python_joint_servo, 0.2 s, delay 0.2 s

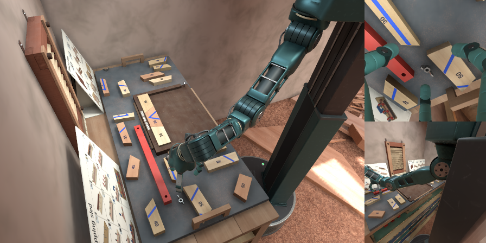R joints -51 54 52 -41 -102 -102, 484 388 107, -1 -1 -100, -79 62 0, 84, tips 0 -50 153, 44 25 153, -43 25 153. Torso joints 707. Base. Camera 459 846 872, 4 -69 -72, -100 -7 1
arm.servo_j([-0.892, 0.941, 0.913, -0.719, -1.787, -1.776])
arm.gripper.move(0.084)
arm.move_thumb(0.000, -0.050, 0.153)
arm.move_index(0.044, 0.025, 0.153)
arm.move_middle(-0.043, 0.025, 0.153)
torso.move(0.707)
base.move(0.000, 0.000, 0.000)

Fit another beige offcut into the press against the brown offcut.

arm.servo_j([-1.008, 0.936, 0.869, -0.701, -1.703, -1.775])
arm.move_index(0.044, 0.026, 0.153)
arm.move_middle(-0.044, 0.026, 0.153)
